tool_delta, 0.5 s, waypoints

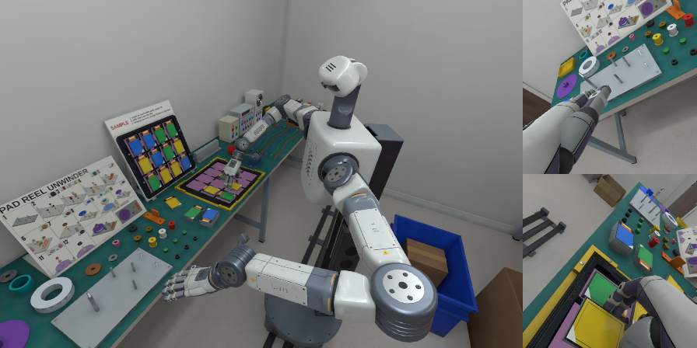R -103 814 1103, -2 100 0, -46 -1 -89, 55, tips 15 11 125, 24 81 125, 7 81 125, -10 42 59, -22 40 54. L -119 682 395, 0 100 0, 97 0 -24, 29, tips 56 -104 74, 27 -144 97, 4 -153 102, -18 -145 97, -40 -124 84. Base. Camera 854, 4 55 83, 100 -6 0

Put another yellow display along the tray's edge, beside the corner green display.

R501498508500500500485t500506500i500496500m500498500r500500500l500500501 L500500500500500500499t500501500i500500500r500501501l500500500 B500500500
